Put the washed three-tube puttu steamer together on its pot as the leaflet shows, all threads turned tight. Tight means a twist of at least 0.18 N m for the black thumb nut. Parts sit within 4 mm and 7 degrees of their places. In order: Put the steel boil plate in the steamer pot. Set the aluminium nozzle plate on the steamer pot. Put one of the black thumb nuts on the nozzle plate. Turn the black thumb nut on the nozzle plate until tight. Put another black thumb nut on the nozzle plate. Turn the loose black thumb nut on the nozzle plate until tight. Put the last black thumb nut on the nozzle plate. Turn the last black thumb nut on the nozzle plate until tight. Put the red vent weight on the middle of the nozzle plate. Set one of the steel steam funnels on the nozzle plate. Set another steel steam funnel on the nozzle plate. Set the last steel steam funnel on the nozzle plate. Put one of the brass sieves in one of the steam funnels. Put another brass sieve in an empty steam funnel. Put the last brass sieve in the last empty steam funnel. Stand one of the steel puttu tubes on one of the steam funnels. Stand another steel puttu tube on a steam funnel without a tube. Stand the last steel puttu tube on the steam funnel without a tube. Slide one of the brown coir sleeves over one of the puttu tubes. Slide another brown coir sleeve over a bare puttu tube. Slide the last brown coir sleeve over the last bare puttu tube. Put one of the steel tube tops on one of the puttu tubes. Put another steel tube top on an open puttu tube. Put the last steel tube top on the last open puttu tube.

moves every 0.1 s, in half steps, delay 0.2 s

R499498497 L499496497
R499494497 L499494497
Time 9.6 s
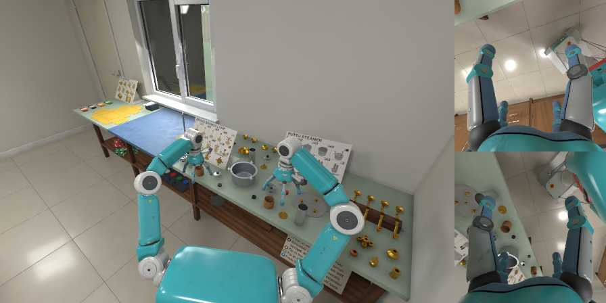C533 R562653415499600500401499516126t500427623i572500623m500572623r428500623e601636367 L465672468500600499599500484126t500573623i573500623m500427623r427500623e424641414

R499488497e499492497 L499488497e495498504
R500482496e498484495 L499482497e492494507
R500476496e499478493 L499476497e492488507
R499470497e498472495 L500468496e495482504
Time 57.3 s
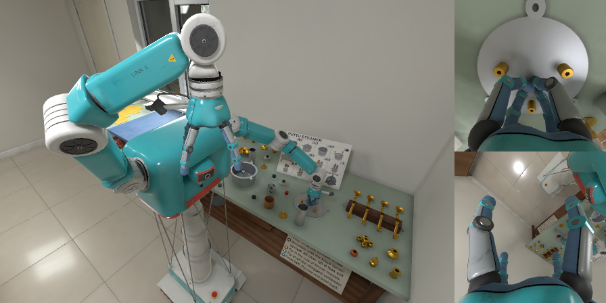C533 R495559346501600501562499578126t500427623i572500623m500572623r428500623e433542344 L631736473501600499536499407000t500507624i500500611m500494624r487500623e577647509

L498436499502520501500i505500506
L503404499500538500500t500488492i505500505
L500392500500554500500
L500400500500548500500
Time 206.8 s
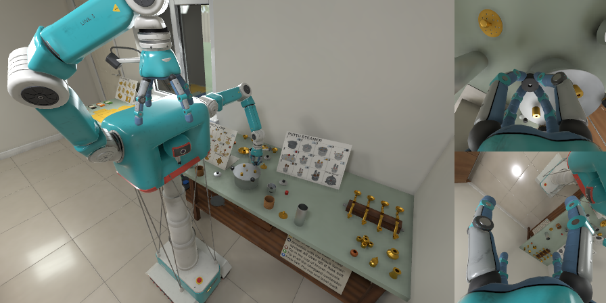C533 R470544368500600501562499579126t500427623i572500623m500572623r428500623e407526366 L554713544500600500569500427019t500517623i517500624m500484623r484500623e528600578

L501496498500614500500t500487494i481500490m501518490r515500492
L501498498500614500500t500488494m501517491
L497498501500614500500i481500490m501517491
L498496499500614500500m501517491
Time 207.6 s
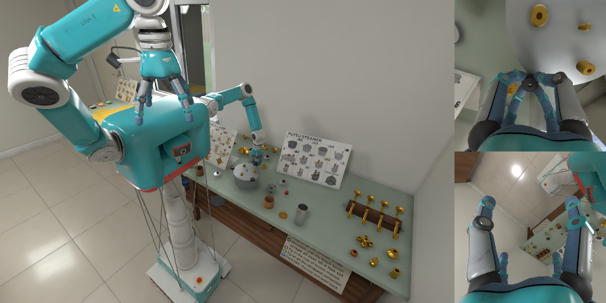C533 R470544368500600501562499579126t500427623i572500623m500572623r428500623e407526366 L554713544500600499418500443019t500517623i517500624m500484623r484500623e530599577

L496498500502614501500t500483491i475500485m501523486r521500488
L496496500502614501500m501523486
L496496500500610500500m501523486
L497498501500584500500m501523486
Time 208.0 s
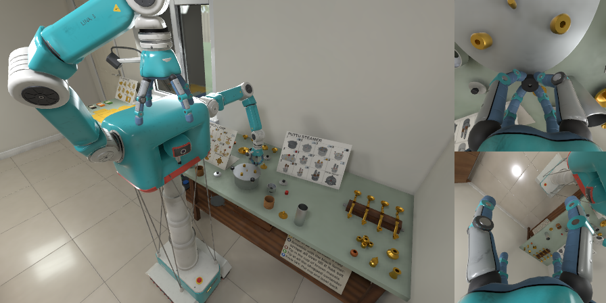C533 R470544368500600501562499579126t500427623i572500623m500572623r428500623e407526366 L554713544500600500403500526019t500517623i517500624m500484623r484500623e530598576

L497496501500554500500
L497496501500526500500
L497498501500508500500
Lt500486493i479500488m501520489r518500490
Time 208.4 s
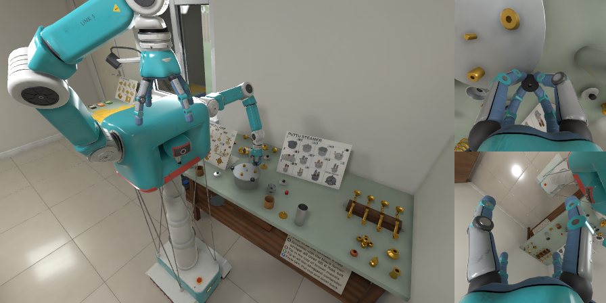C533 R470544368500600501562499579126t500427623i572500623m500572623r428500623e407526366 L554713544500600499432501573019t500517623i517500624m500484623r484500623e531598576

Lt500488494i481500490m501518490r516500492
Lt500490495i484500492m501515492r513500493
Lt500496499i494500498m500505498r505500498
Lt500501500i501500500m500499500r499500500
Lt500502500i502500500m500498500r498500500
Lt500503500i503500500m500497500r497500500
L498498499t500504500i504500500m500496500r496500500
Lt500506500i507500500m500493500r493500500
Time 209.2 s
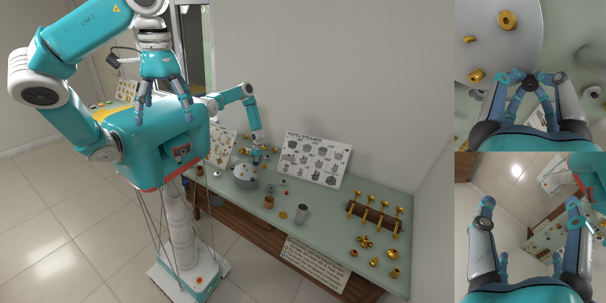C533 R470544368500600501562499579126t500427623i572500623m500572623r428500623e407526366 L554713544500600499433501574023t500519624i519500624m500482624r482500623e531598576

Li505500499
Lr496500500
hold
hold
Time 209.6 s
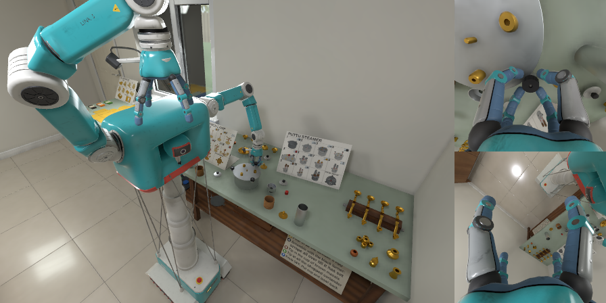C533 R470544368500600501562499579126t500427623i572500623m500572623r428500623e407526366 L554713544500600499433500574035t500524624i524500624m500476624r476500623e531598576

hold
L497498501500492500500
L497498501500452500500
L499496502500410500500e500498500
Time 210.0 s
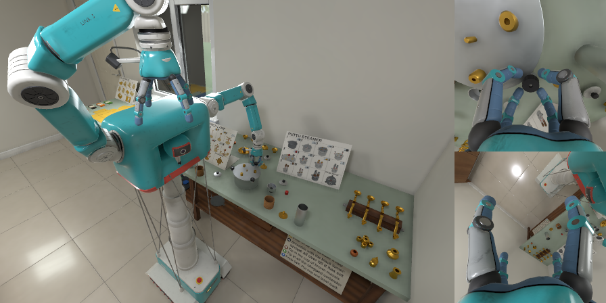C533 R470544368500600501562499579126t500427623i572500623m500572623r428500623e407526366 L554713544500600499432501573037t500525624i525500623m500474624r475500623e531598576

L500498500500390500500
L500498500500386500500
L499498502500386500500
L499498502498386499500
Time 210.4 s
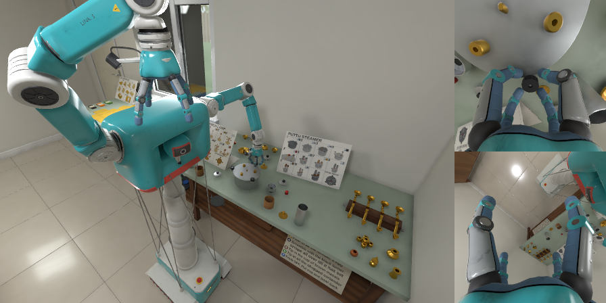C533 R470544368500600501562499579126t500427623i572500623m500572623r428500623e407526366 L554713544500600500401500515037t500525624i525500623m500474624r475500623e531598576

L500498500498386499500
L498498499499386502500
L500498500499386502500
L500498500498386499500
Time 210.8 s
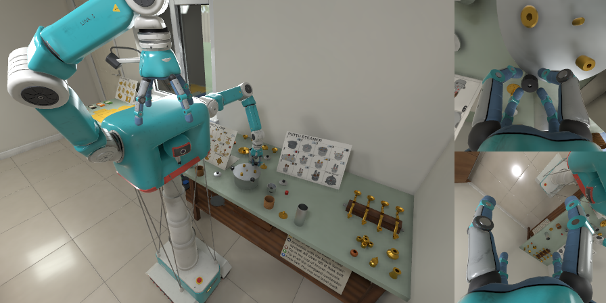C533 R470544368500600501562499579126t500427623i572500623m500572623r428500623e407526366 L554713544500600500424500434037t500525624i525500623m500474624r475500623e530599576

L497498501500386500500
L497498501499386502500e500502500
L499498502500384500500
L502496501500386500500
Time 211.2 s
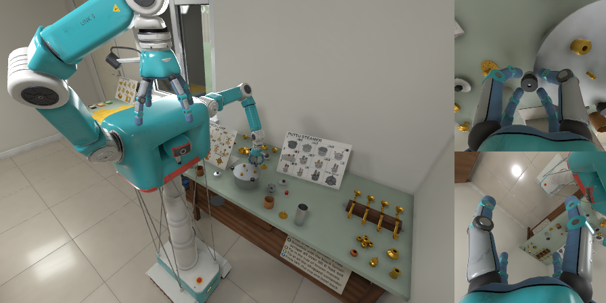C533 R470544368500600501562499579126t500427623i572500623m500572623r428500623e407526366 L553713544500600500501500400037t500525624i525500623m500474624r475500623e529600577

L500498500498386499500
L499498502498386499500
L497498501500386500500
L500496500499386502500
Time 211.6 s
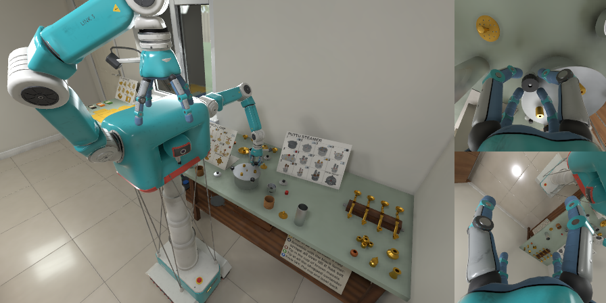C533 R470544368500600501562499579126t500427623i572500623m500572623r428500623e407526366 L554713544500600500577500436037t500525624i525500623m500474624r475500623e528600578

L500498500499386502500
L500498500500384500500
L497498501500386500500e500502500
L497498501500386500500
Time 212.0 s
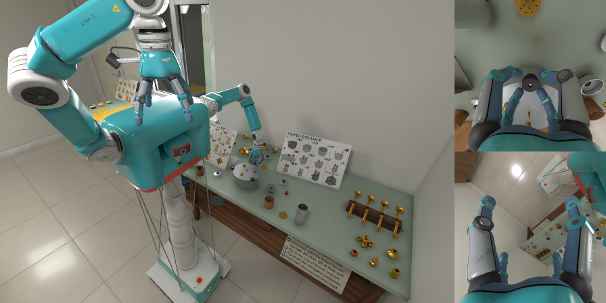C533 R470544367500600501562499579126t500427623i572500623m500572623r428500623e407526366 L554713544499600500598501518037t500525624i525500623m500474624r475500623e527601579

L500498500500386500500
L500498500498386499500
L500498500498386499500
L499498502499390502500
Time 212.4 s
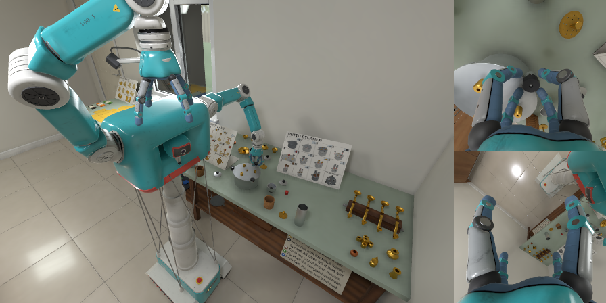C533 R470544367500600501562499579126t500427623i572500623m500572623r428500623e407526366 L554713544500600500550500586037t500525624i525500623m500474624r475500623e526602579

L499498502499416502500
L500498500500446500500
L500498500500474500500
hold
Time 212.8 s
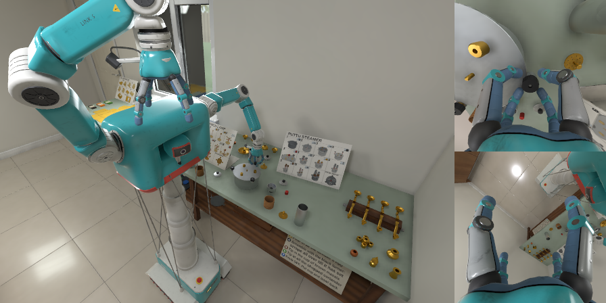C533 R470544368500600501562499579126t500427623i572500623m500572623r428500623e407526366 L554713544500600499482501598037t500525624i525500623m500474624r475500623e524603581

hold
L500496500t500495499i496500500m500505499r504500500
Lt500494499i495500500m500506499r505500500
Lt500494500m500506500
L500496500t500495500i495500500m500505500r505500500
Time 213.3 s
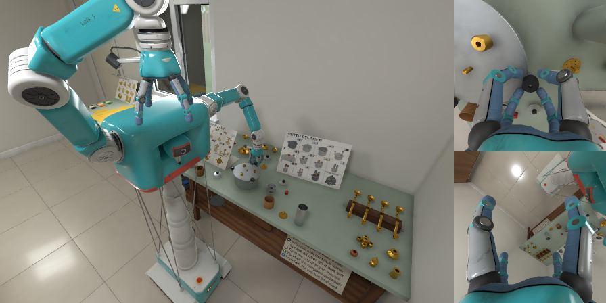C533 R470544368500600501562499579126t500427623i572500623m500572623r428500623e407526366 L554713544500600499475501597033t500523623i524500623m500476623r476500623e524604581

Lt500496500i495500500m500505500r505500500
L500498500500508500500t500499500i495500500m500505500r505500500
L500498500500548500500i497500500m500501500r501500500
L500498500501590498500t500493497i492500496m500509496r508500496
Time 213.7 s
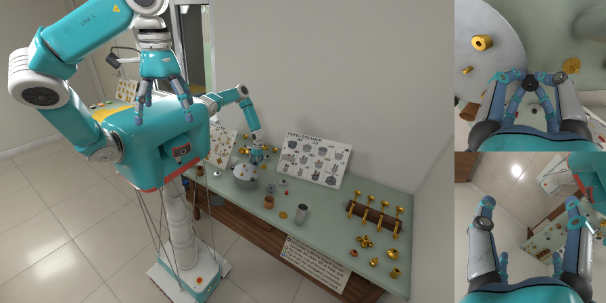C533 R470544368500600501562499579126t500427623i572500623m500572623r428500623e407526366 L554712544500600499476501597024t500518624i519500623m500481624r481500623e524603581

L500498500501610498500t500487493i484500491m500516491r516500491
L500498500500614500500t500488494m500516491
L500496500500614500500
L500496500501614498500r514500493
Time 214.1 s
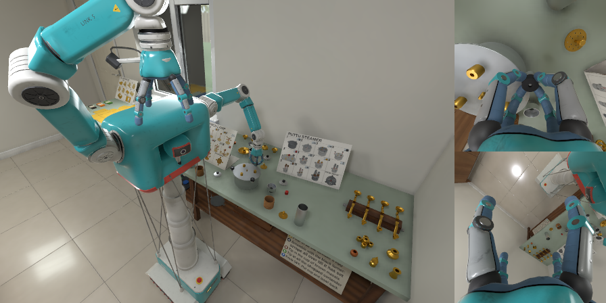C533 R470544368500600501562499579126t500427623i572500623m500572623r428500623e407526366 L554713544500600499541501591020t500517623i517500623m500483623r483500622e525603580

L500496500501614498500
L500496500500614500500
L500496500500614500500
L500496500501614498500
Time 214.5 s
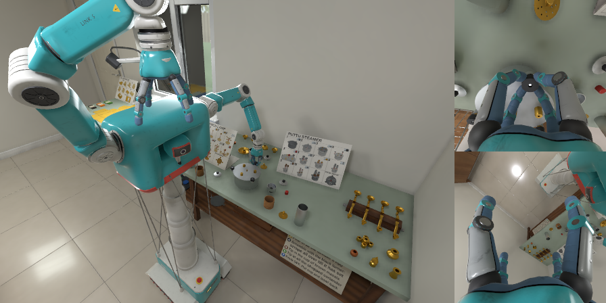C533 R470544368500600501562499579126t500427623i572500623m500572623r428500623e407526366 L554713544500600500596500528020t500517623i517500622m500483623r483500622e527602579

L500496500501614498500
L500496500500614500500
L500496500500614500500
L500496500501614498500
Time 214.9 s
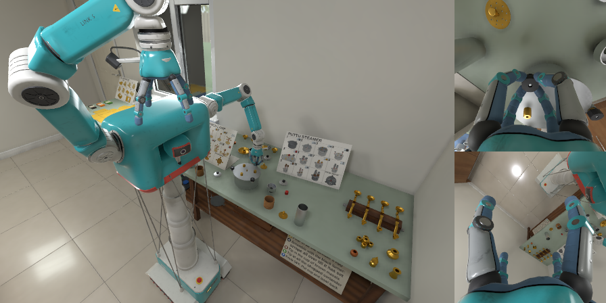C533 R470544368500600501562499579126t500427623i572500623m500572623r428500623e407526366 L554713544500600500583500445020t500517623i517500622m500483623r483500622e528601578

L500496500501614498500
L500496500501614498500
L498496499500614500500
L498496499502614501500
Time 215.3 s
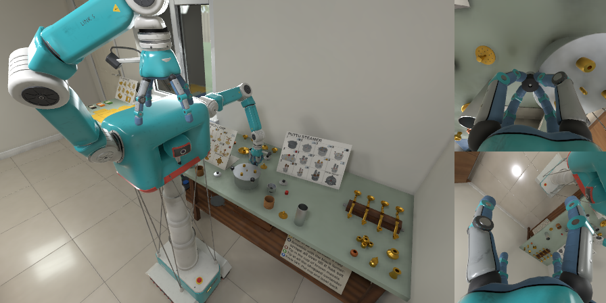C533 R470544368500600501562499579126t500427623i572500623m500572623r428500623e407526366 L554713544500600500513500401020t500517623i517500622m500483623r483500622e529600577

L500496500501614498500
L498496499500614500500
L498496499500614500500
L500498500500614500500
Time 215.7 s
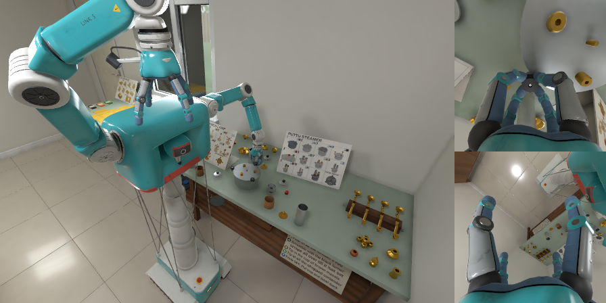C533 R470544368500600501562499579126t500427623i572500623m500572623r428500623e407526366 L554713544500600500432500426020t500517623i517500622m500483623r483500622e529599577

L498496499501614498500
L498496499501614498500t500488494i484501491m500516491r515501492
L500498500500616500500i484501491m500517491r515501492
L500496500500610500500t500487493i482501490m500519490r518501491
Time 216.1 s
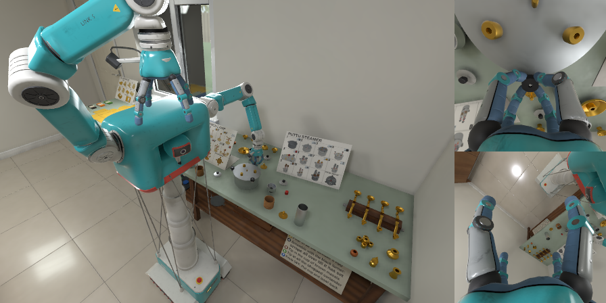C533 R470544368500600501562499579126t500427623i572500623m500572623r428500623e407526366 L554713544500600500400501503020t500516623i517500622m500483623r483500622e530598576

L498496499501584498500i482501490r518501491
L498496499501552498500i482501490r518501491
L498496499500526500500i482501490r518501491
Lt500485492i480501488m500521488r520501489
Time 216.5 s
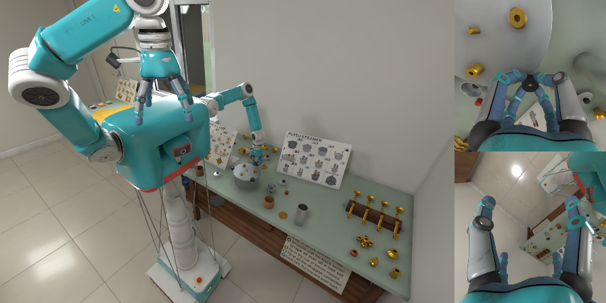C533 R470544368500600501562499579126t500427623i572500623m500572623r428500623e407526366 L554713544500600499426501568019t500516622i516500622m500483622r483500622e531598576

Li479501488r520501489
Li480501488r520501489
Lt500489495i484501492m500516492r515501493
Lt500496499i494500498m500506498r506500498
Lt500501500i501500500m500499500r499500500
Lt500502500i502500500m500498500r498500500
Lt500503499i503500499m500497499r497500499
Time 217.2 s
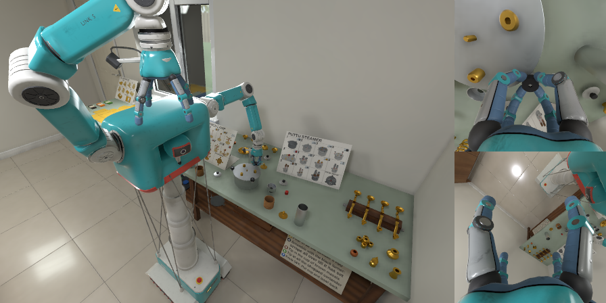C533 R470544368500600501562499579126t500427623i572500623m500572623r428500623e407526366 L554713544500600499431501573021t500517623i517500623m500483623r483500623e531598576

L500498500t500504499i504500499m500496499r497500499
Lt500505500i506500500m500494500r494500500
Li505500501r495500501
Lt500503501
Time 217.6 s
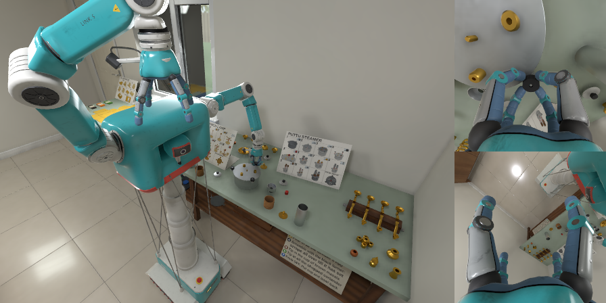C533 R470544368500600501562499579126t500427623i572500623m500572623r428500623e407526366 L554713544500600499431501573028t500521622i520500622m500479622r479500622e531598576

Li502500501
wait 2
L499498502500492500500
L499498502500454500500e505500496
L499498502500414500500
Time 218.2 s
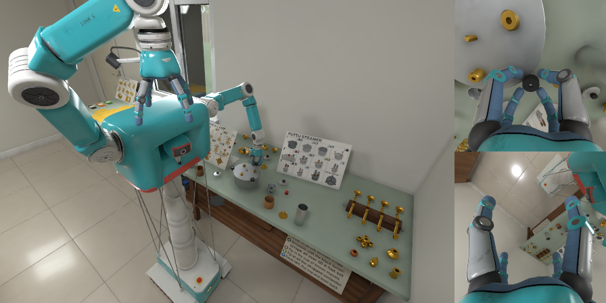C533 R470544368500600501562499579126t500427623i572500623m500572623r428500623e407526366 L554713544500600499431501573036t500525623i525500623m500475623r475500623e531598576

L500496500500396500500
L497498501499390502500
L497498501497390501500
L500498500498390499500
